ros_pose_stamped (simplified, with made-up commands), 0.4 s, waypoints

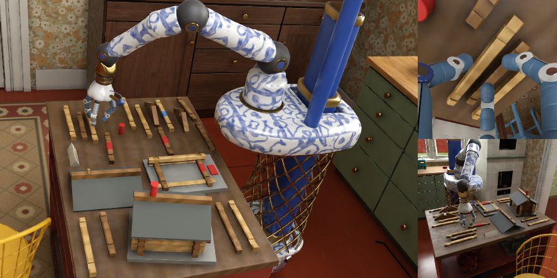R 607 -145 64, 12 0 -99, 99 11 12, 38, tips 0 -27 146, 24 14 146, -23 14 147. Base. Camera 876 1330 1077, -36 -74 -57, -93 32 17
pose: {position: {x: 0.6071, y: -0.1445, z: 0.0643}, orientation: {x: 0.667, y: 0.743, z: 0.041, w: 0.042}}
gripper: {position: 0.0382}
thumb: {thumb_x: 0.0000, thumb_y: -0.0273, thumb_z: 0.1465}
index: {index_x: 0.0236, index_y: 0.0137, index_z: 0.1465}
middle: {middle_x: -0.0230, middle_y: 0.0135, middle_z: 0.1467}
base: {forward: 0.0000, left: 0.0000, turn_left: 0.000}

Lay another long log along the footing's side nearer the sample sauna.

pose: {position: {x: 0.6224, y: -0.1589, z: 0.0477}, orientation: {x: 0.702, y: 0.709, z: 0.047, w: 0.047}}
gripper: {position: 0.0379}
thumb: {thumb_x: 0.0000, thumb_y: -0.0267, thumb_z: 0.1464}
index: {index_x: 0.0237, index_y: 0.0139, index_z: 0.1464}
middle: {middle_x: -0.0228, middle_y: 0.0132, middle_z: 0.1465}
base: {forward: 0.0001, left: 0.0001, turn_left: 0.000}
